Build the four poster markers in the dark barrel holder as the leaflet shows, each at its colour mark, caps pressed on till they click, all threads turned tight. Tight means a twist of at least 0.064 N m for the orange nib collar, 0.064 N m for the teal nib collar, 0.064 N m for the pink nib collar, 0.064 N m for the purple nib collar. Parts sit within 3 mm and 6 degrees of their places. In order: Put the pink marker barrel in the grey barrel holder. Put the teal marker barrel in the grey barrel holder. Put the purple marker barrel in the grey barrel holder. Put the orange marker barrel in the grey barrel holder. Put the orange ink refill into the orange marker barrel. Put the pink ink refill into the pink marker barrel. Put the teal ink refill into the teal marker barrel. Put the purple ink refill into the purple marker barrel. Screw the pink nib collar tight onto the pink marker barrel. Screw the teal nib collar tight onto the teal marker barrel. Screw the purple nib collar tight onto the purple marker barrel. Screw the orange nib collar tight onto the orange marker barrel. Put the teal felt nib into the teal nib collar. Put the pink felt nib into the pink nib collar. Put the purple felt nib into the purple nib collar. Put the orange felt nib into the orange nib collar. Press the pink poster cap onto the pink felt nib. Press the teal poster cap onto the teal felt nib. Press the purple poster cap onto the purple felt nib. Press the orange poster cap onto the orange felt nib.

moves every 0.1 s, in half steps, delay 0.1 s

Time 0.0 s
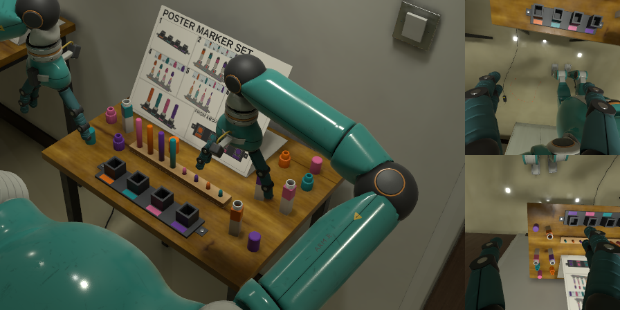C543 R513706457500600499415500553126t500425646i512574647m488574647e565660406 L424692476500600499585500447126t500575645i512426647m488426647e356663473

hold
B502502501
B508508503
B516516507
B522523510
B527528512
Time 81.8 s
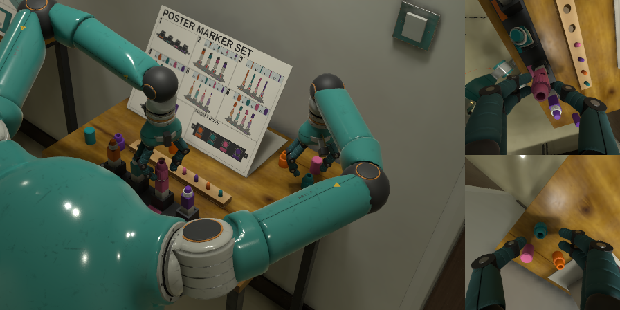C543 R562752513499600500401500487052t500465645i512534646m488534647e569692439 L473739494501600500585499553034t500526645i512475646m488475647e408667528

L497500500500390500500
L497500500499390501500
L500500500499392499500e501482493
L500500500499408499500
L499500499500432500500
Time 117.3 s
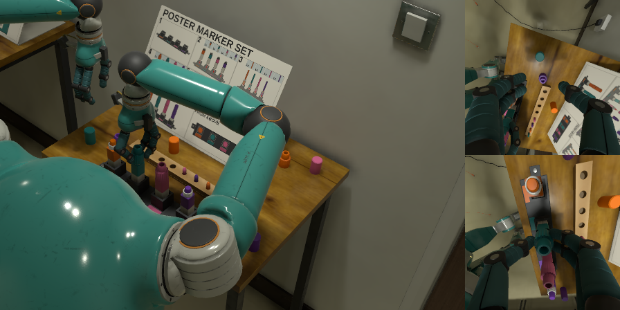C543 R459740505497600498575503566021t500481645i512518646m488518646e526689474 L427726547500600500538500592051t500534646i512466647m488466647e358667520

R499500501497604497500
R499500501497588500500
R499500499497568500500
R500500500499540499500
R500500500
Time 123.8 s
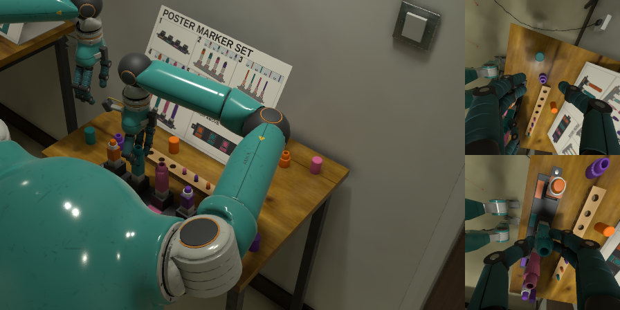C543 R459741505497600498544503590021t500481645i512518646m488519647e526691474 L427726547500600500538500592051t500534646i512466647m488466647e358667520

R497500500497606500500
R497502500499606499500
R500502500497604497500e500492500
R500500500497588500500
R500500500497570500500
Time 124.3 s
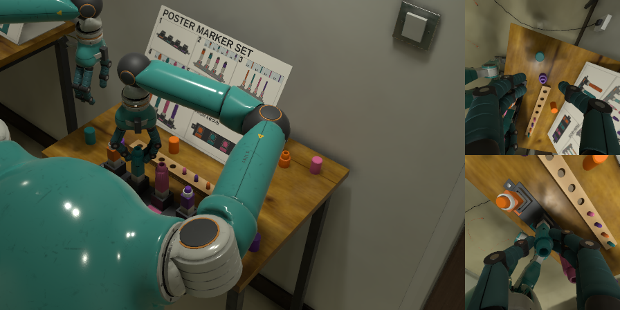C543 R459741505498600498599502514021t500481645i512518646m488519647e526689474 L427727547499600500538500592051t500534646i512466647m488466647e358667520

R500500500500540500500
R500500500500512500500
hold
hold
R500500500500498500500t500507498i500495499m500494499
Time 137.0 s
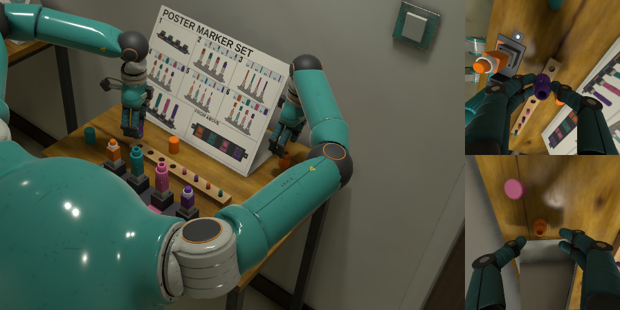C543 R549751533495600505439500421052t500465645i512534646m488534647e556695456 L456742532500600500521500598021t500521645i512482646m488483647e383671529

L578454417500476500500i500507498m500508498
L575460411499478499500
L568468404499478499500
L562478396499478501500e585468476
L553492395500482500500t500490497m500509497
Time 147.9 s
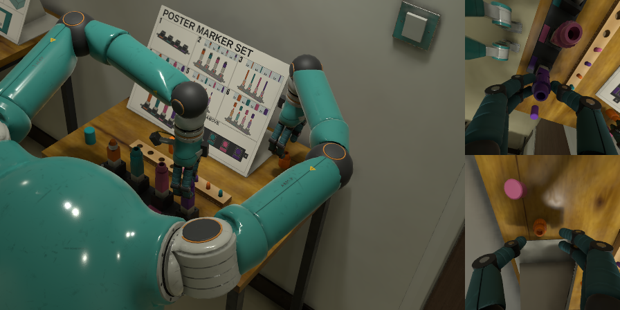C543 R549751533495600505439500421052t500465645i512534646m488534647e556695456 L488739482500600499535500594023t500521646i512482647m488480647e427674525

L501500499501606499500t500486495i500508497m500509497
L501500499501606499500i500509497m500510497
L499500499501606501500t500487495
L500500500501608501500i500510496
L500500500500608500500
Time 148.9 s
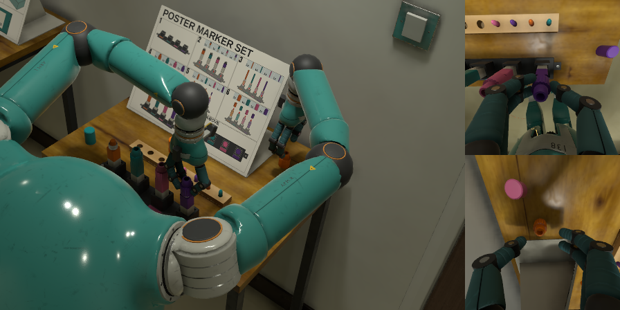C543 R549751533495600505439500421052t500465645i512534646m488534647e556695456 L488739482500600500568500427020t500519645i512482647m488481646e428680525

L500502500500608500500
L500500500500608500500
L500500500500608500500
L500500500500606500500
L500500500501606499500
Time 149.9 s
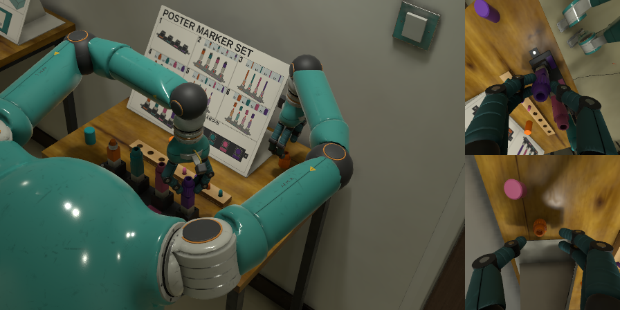C543 R549751533495600505439500421052t500465645i512534646m488534647e556696456 L488739482500600500404500473020t500519645i512482647m488481646e428686526

L500500500500590500500
L500500500500568500500
L500500500500540500500
hold
hold
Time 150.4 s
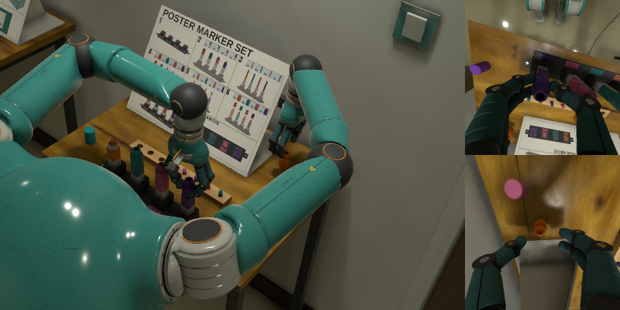C543 R549751533495600505439500421052t500465645i512534646m488534647e556696456 L488739482500600500410500544020t500519645i512482647m488481646e428688526

L500500500500498500500t500491497i500507498m500507498
L500500500500496500500t500497499i500502499m500502499
L500500500500494500500t500501500i500499500m500499500
L500500500500488500500t500502500i500498500m500498500
L500500500500462500500t500503500i500497500m500497500e501492499
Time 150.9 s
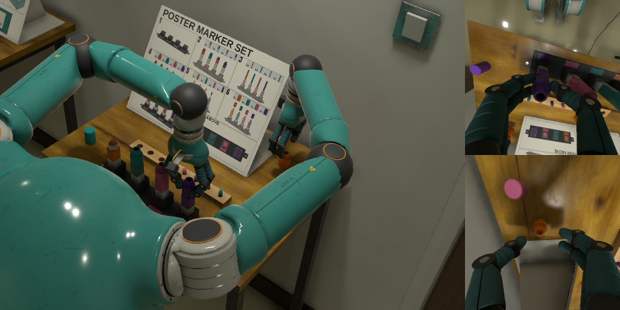C543 R549751533495600505439500421052t500465645i512534646m488534647e556696456 L488739482500600500409500542022t500520645i512481647m488479646e428688526

L500500500500434500500t500504500i500496500m500496500
L500500500500412500500t500505500i500495500
L500500500500396500500
L501500499500390500500t500502500e501488499
L501500499499392499500
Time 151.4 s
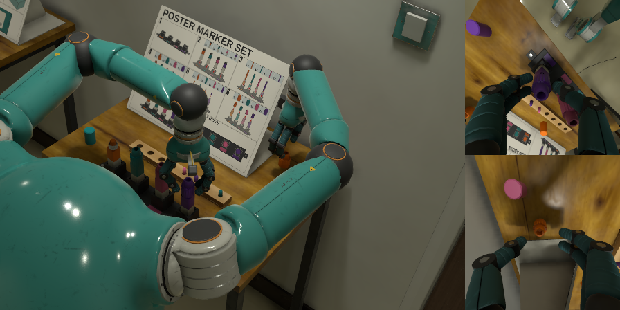C543 R549751533495600505439500421052t500465645i512534646m488534647e556696456 L488739482500600500403500477033t500526645i512476647m488475646e429687526

L500500500499392499500
L499500501499390501500
L500500500499392501500
L501500499500390500500e497482500
L500500500500390500500
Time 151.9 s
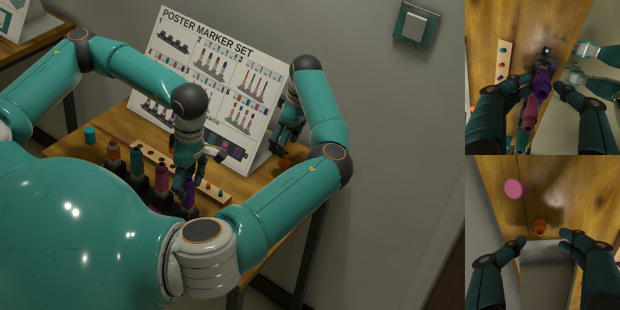C543 R549751533495600505439500421052t500465645i512534646m488534647e556696456 L488739482499600500471499404034t500526645i512475647m488475646e428685526

L500500500500392500500
L500500500500390500500
L500498500500390500500
L500500500500392500500
L500500500500392500500
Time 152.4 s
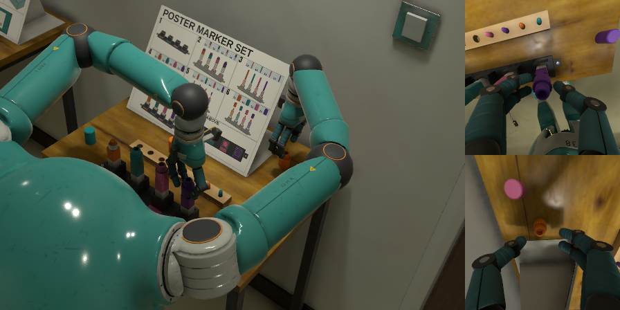C543 R549751533495600505439500421052t500465645i512534646m488534647e556696456 L488739482500600500569500427034t500526645i512475647m488475646e428681526

L500500500500390500500e499486499
L501500501500390500500
L501500501500390500500
L500500500499390499500
L500500500499390499500e496482499
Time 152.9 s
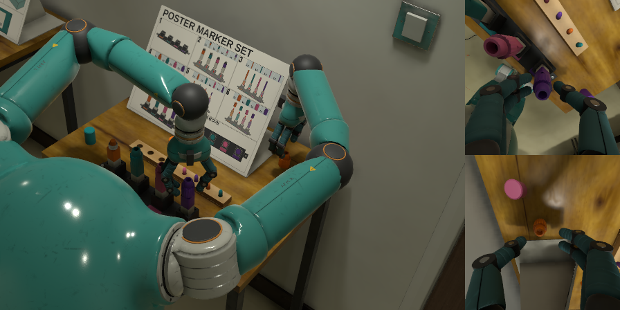C543 R549751533495600505439500421052t500465645i512534646m488534647e556696456 L488739482500600500598500522034t500526645i512475647m488475646e428678525

L500500500500390500500
L500500500500392500500
L500500500500396500500
L499500501499410501500
L500500500499430501500
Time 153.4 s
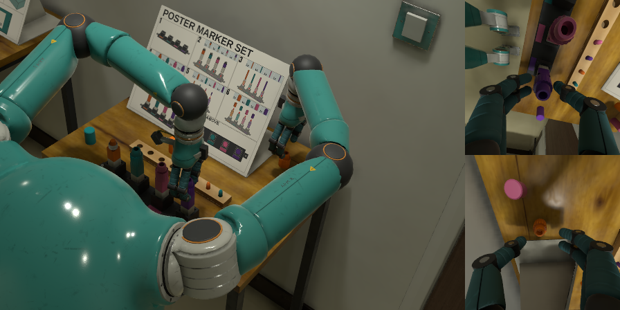C543 R549751533495600505439500421052t500465645i512534646m488534647e556696456 L488739482500600500530500595034t500526645i512475647m488475646e428674524

L500500500500462500500
L500500500500488500500
hold
hold
L500500500500502500500t500495500i500506500m500505500
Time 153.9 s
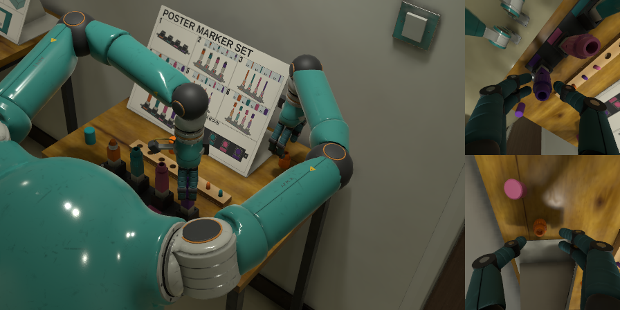C543 R549751533495600505439500421052t500465645i512534646m488534647e556696456 L488739482500600500497500600034t500526645i512475647m488475646e428673524

L500500500500506500500
L500500500500514500500t500495500i500506500
L500500500500526500500t500495500i500506500m500505500e501498499
L500500500500548500500t500499500i500506500m500505500
L501500499500570500500i500501500m500505500
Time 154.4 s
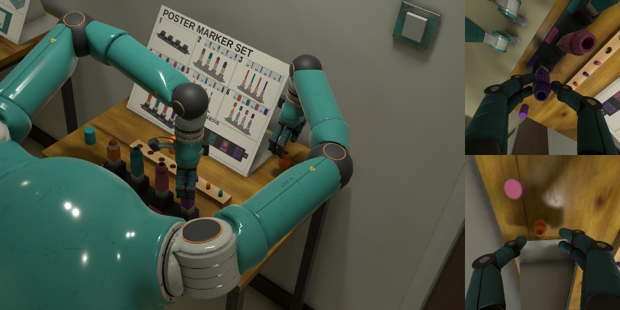C543 R549751533495600505439500421052t500465645i512534646m488534647e556695456 L488739482499600500509500600024t500521646i512481647m488480647e428674524

L501502499500590500500t500494498i500504498m500502499
L500502500501600499500t500488496i500507497m500504498
L500500500501604499500t500484494i500510496m500507497
L500500500500608500500m500509497e501510501
L500500500500608500500i500511496
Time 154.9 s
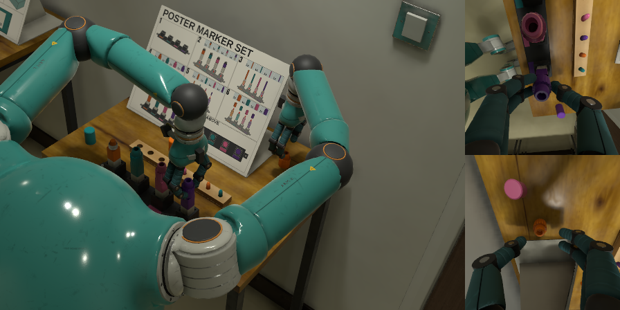C543 R549751533495600505439500421052t500465645i512534646m488534647e556695456 L488740482500600500581500559021t500520645i512483647m488481646e428677525

L500500500500606500500
L500500500500608500500
L499500499500608500500e499506501
L499500499501608499500
L501500499501608499500
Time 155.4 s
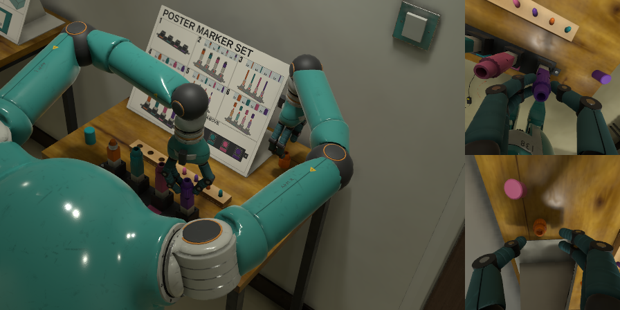C543 R549751533495600505439500421052t500465645i512534646m488534647e556696456 L488740482500600499592500461020t500519645i512483647m488481646e428680526

L500502500500608500500
L500500500500606500500
L500500500500608500500
L500500500501606499500
L500500500501608499500e499504501
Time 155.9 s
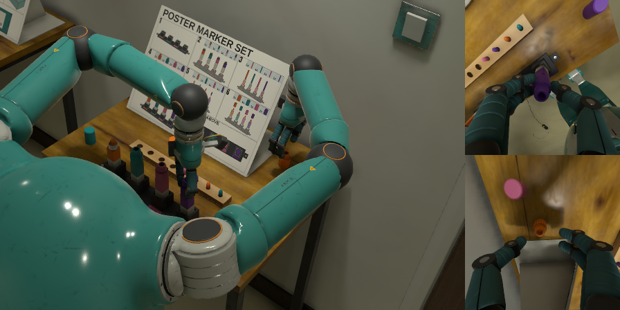C543 R549751533495600505439500421052t500465645i512534646m488534647e556695456 L488740482500600499514499401020t500519645i512483647m488481646e428684526

L499500499501608501500
L500500500501608501500
L500500500500608500500
L500500500500608500500
L499502501500608500500
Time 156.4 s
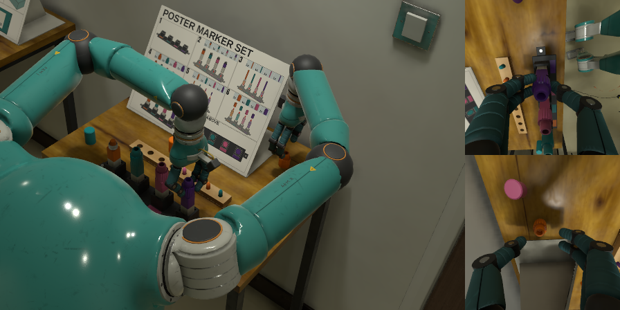C543 R549751533495600505439500421052t500465645i512534646m488534647e556696456 L488740482500600500423500437020t500519645i512483647m488481646e428686526

L500500500500608500500e500502500
L500500500500604500500
L500500500500588500500
L500500500500570500500
L500500500500540500500
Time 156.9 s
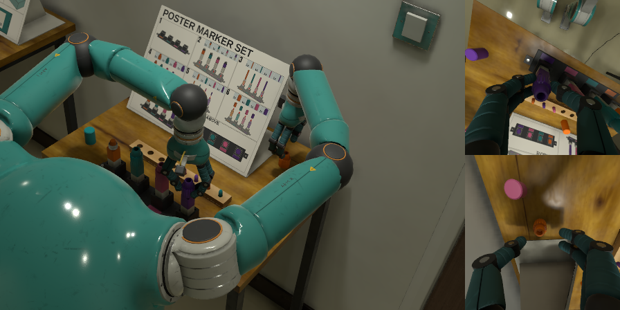C543 R549751533495600505439500421052t500465645i512534646m488534647e556696456 L488740482500600499404500528020t500519645i512483647m488481646e428688526

hold
hold
L500500500501498501500t500490497i500508498m500507498
L500500500500496500500t500497499i500503499m500503499
L500500500500494500500t500501500i500499500m500499500
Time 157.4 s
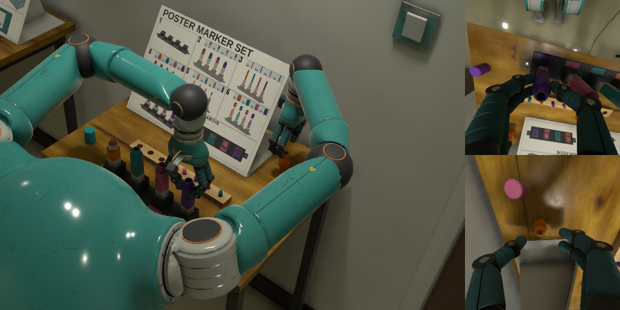C543 R549751533495600505439500421052t500465645i512534646m488534647e556696456 L488740482500600500410500544020t500519645i512483647m488481646e429688526

L500500500500488500500t500502500i500498500m500498500
L500500500500462500500t500503500i500497500m500497500
L500500500500432500500t500504500i500496500m500496500
L500500500500410500500t500504500i500494500m500496500
L500500500500398500500i500496500e501488499
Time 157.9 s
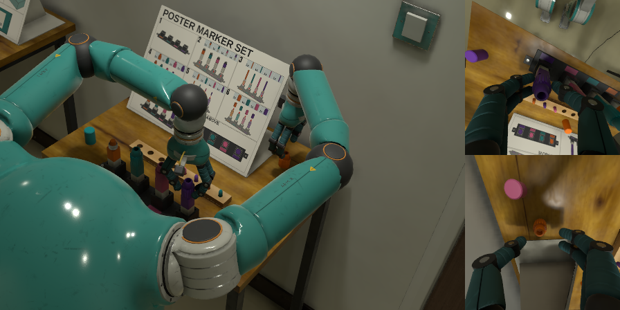C543 R549751533495600505439500421052t500465645i512534646m488534647e556696456 L488740482500600500401500516028t500524646i512479647m488478647e429688526

L500500500500392500500
L500498500500388500500m500499500
L500500500499388499500
L500500500499390499500
L500500500499390501500e497486500
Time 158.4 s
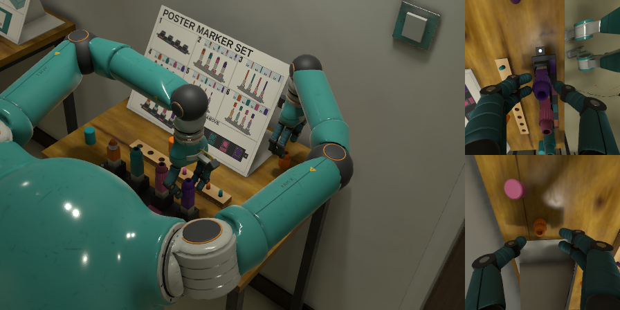C543 R549751533495600505439500421052t500465645i512534646m488534647e556696456 L488740482500600500435500424034t500526646i512475647m488475647e428686526

L500500500499392501500
L500500500500390500500
L500502500500390500500
L500500500500390500500
L501498499500390500500
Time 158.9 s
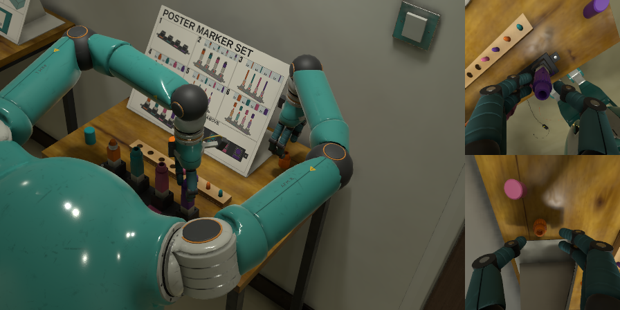C543 R549751533495600505439500421052t500465645i512534646m488534647e556696456 L488740482500600500534500406034t500526646i512475647m488475647e428683526

L501498499500390500500e499482499
L500500500500390500500
L500500500500390500500
L500500500500390500500
L500500503500390500500
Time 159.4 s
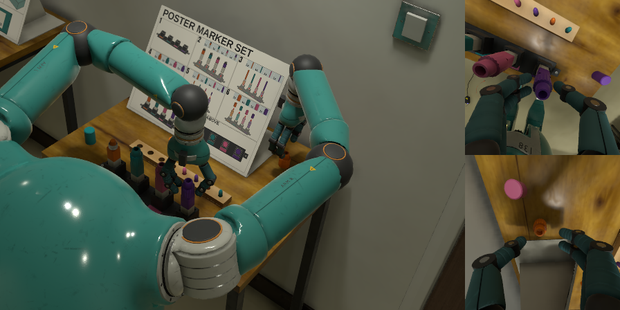C543 R549751533495600505439500421052t500465645i512534646m488534647e556695456 L488740482500600500598500482034t500526646i512475647m488475647e428680525

L500500503500390500500
L500500500499390499500e496482499
L500500500499390499500
L500500500500390500500
L500500500499392501500
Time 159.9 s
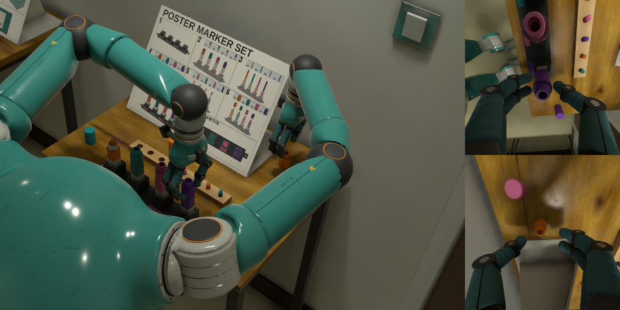C543 R549751533495600505439500421052t500465645i512534646m488534647e556695456 L488740482500600500564500577034t500526646i512475647m488475647e427676525

L500500500499410501500
L499500501500432500500
L500500500500460500500
hold
hold
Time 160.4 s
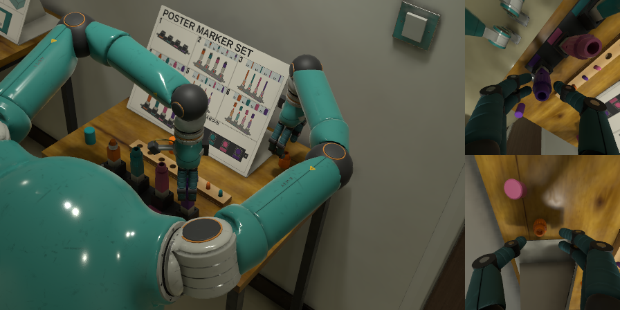C543 R549751533495600505439500421052t500465645i512534646m488534647e556695456 L488740482500600500495500600034t500526646i512475647m488475647e428674524

L500500500
Lt500496500i500505500m500504500
L500500500500502500500t500495500i500506500m500505500
L500500500500506500500t500495500i500506500m500505500
L500500500500514500500t500495500i500506500m500505500
L500500500500526500500t500499500i500506500m500505500
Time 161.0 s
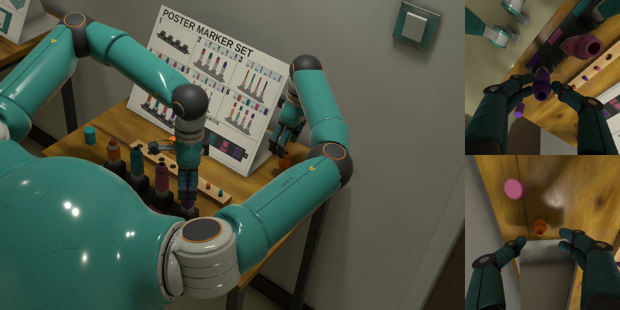C543 R549751533495600505439500421052t500465645i512534646m488534647e556695456 L488740482500600500497500600025t500522646i512480647m488479647e428674524

L500500500500548500500t500499499i500502499m500501499
L500500500500570500500t500493498i500505498m500504499e501502501
L500502500501584499500t500487496i500507497m500506498
L500500500501594499500t500485495i500510496m500509497
L500500500500598500500
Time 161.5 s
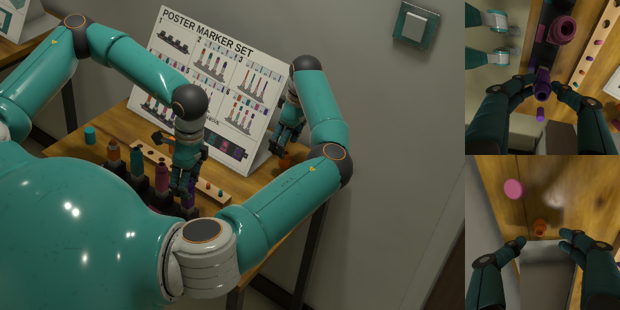C543 R549751533495600505439500421052t500465645i512534646m488534647e556696456 L488740482500600500547500588022t500521646i512483647m488481647e428676525

L501500499500598500500i500511496m500510496
L501500499500598500500
L499500499501596501500m500510497
L499500499500596500500e499504501
L500500500500598500500
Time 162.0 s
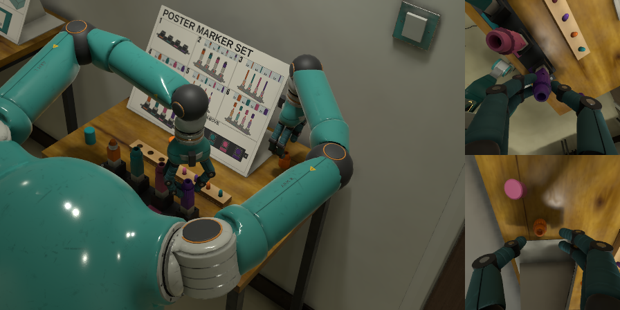C543 R549751533495600505439500421052t500465645i512534646m488534647e556696456 L488740482500600500599500514020t500520645i512483647m488481646e428680525

L500500500501598499500
L500500500501598499500
L500500500500598500500
L499500499500598500500
L499500499500598500500
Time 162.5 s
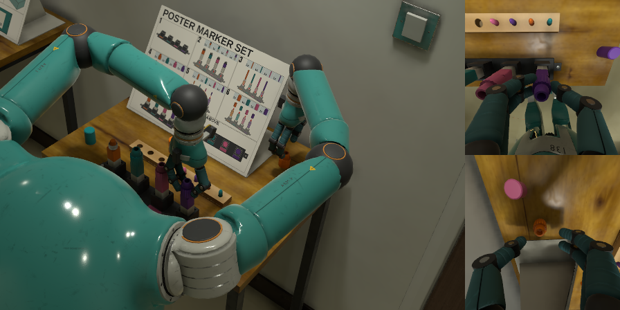C543 R549751533495600505439500421052t500465645i512534646m488534647e556695456 L488740482500600500570500428021t500520645i512483647m488481646e428682526

L500500500500594500500
L500500500500578500500
L500500500500562500500e500496500
L500500500501554499500
L500500500501550499500
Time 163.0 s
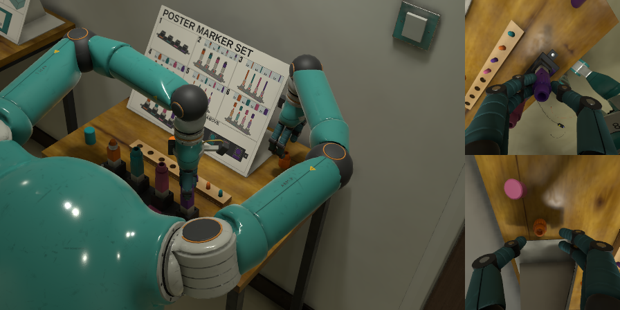C543 R549751533495600505439500421052t500465645i512534646m488534647e556695456 L488740482500600499497499400021t500520645i512483647m488481646e428684526

L500500500500550500500
L500500500500552500500
L500500500500552500500
L500500500501548501500
L500500500501538501500
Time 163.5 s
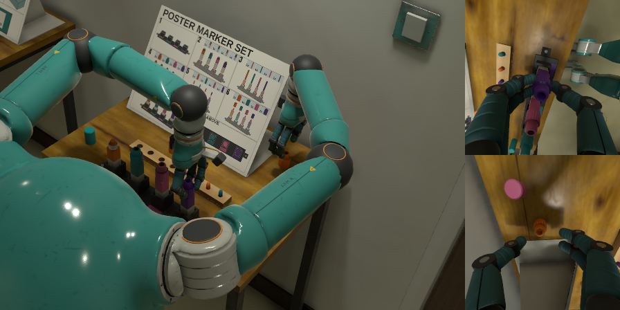C543 R549751533495600505439500421052t500465645i512534646m488534647e556696456 L488740482500600500451500413020t500520645i512483647m488482646e428685526

L500500500500498500500
hold
hold
hold
hold
R504520504t500502500i500498500m500498500 Li500509497m500508497
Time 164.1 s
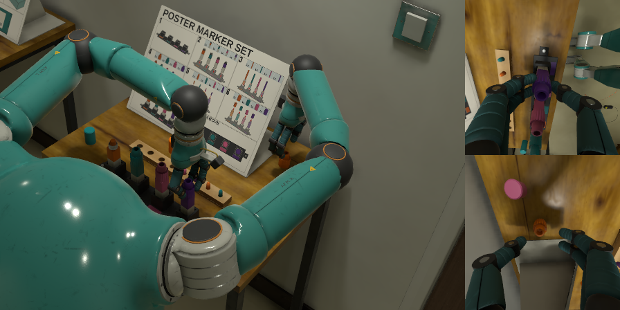C543 R549751533495600505439500421052t500465645i512534646m488534647e556696456 L488740482500600500444500417020t500520645i512483647m488482646e429685526

R507542507t500505500i500495500m500495500 L500498500t500494498i500504499m500504499
R506552506m500495500 Lt500501500i500499500m500499500
R504548504t500505500i500495500m500494500 L500496500t500502500i500498500m500499500
R501536501t500505500i500495500m500494500 L500480500t500503500i500497500m500497500
R500522500t500505500i500495500m500494500 L500462500t500504500i500496500m500496500
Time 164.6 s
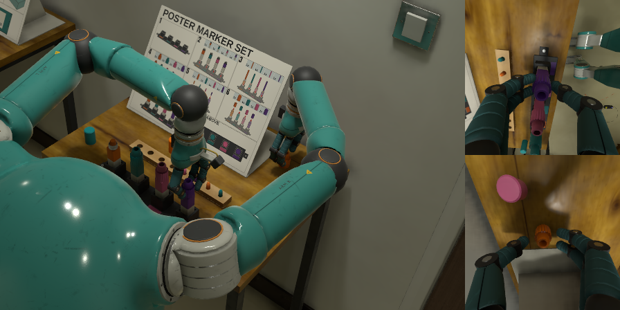C543 R550761534495600504439500421043t500470645i512529647m488529647e554701457 L488740482500600500444500417024t500522646i512481647m488480647e429685526

R500508500500500500500t500505500i500495500m500494500 L497448506t500509500i500490500m500491500
Rt500505500i500495500m500494500 L490442516t500507500
Rt500505500i500495500m500494500 L472454551
R500500500t500505500i500495500m500494500 L450474588500502500500
Rt500505500i500495500m500494500 L438488607
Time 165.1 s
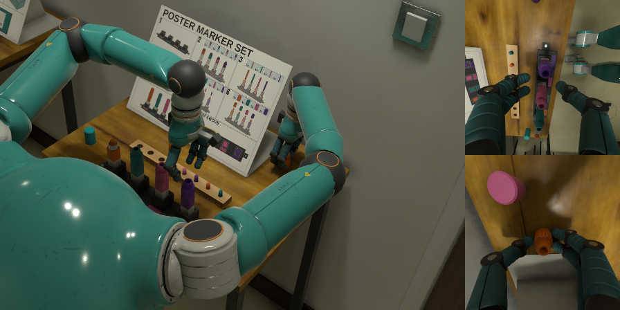C543 R550764534494600505439500421027t500478645i512522647m488520647e554702457 L485727487500600500444500417041t500530646i512472647m488472647e423679527

Rt500499500i500495500m500499499 L438492610500502500500e400498520
Rt500499500i500495500 L440496607
Rt500506498i500498499m500494498 L442496608501502501500
Rt500512496i500496498m500491498 L440498610
Rt500512496i500496498 L439498611501502501500
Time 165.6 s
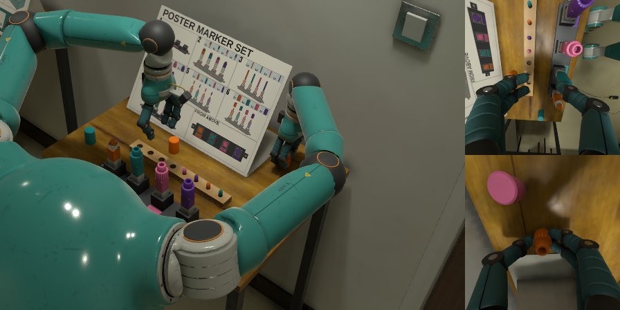C543 R550764534494600505439500421023t500478646i512517647m488518646e554702457 L468725517500600500442500419043t500531646i512471647m488471647e397680532

Ri500494498 L439496608501504501500
Rm500491497 L442496608
L442498608500502500500
L443500607500504500500e467496493
L446504601
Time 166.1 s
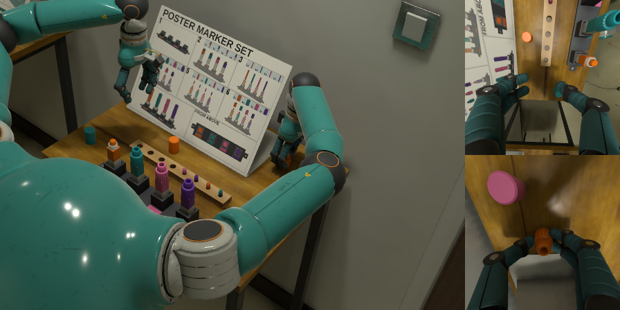C543 R550764534494600505439500421021t500480645i512518646m488518647e554702457 L451724547500600499440499420043t500531646i512471647m488471647e381681531

L450510591503502500500
L461514568
L474508547
L486504523
hold
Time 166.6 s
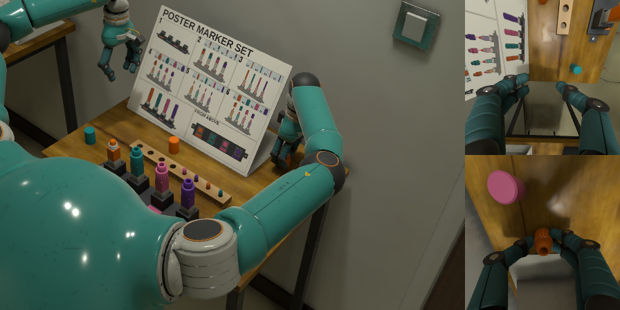C543 R550764534494600504439500421021t500480645i512518646m488518647e554702457 L439726569500600499439500421043t500531646i512471647m488471647e377682530

hold
hold
R500474492500494500500
R496448479500484500500
R484436451500470500500
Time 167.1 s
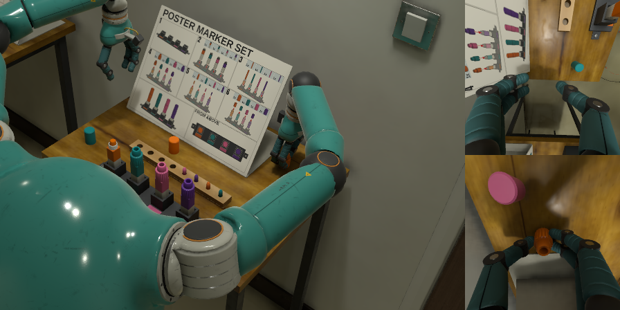C543 R550762533494600504440500420021t500480645i512518646m488518647e555701456 L439727570500600500439500421043t500531646i512471647m488471647e377682530

R467436423499460501500e554468441
R447440417499456501500i500493498e547468443
R426442427500454503500t500511496i500492497m500490497
R407448446497454503500t500513496i500491497m500489497
R398452464497458503500m500488496
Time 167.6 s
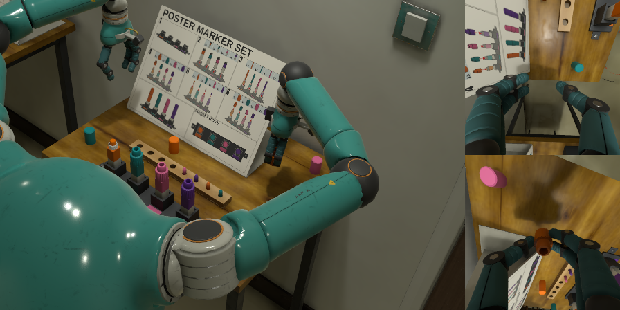C543 R538745515493600503473501404021t500480645i512518646m488518647e566693444 L439727569500600500439500421043t500531646i512471647m488471647e377682530

R387456481499460501500t500513495
R381460493499464501500t500511496i500493497m500490496
R381468504499468501500t500510497i500494498m500491497e446480559
R379472513499472501500t500509497
R379478518499474501500
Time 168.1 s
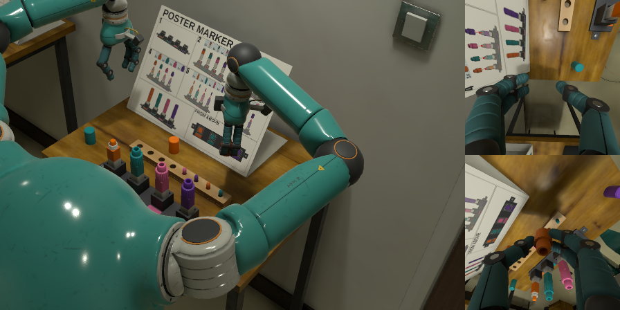C543 R507733511491600499509500400020t500481645i512518646m488518647e557689454 L439726570500600500439500421043t500531646i512471647m488471647e377682530

R381484521499476501500
R381486524499478501500
R379490524499480501500e406486551
R379498521501482501500e400486545
R380504517501486501500t500510497e397492537
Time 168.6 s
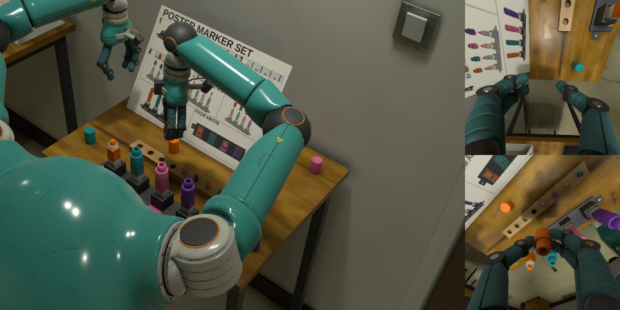C543 R474729517491599495531498405021t500480645i512518646m488518647e533685471 L439727570500600500439500421043t500531646i512471647m488471647e377682530

R388508508501490501500t500511496i500493498
R407518498m500490497
R432518492t500512495i500492497
R455516489
R476508493t500512496m500489496
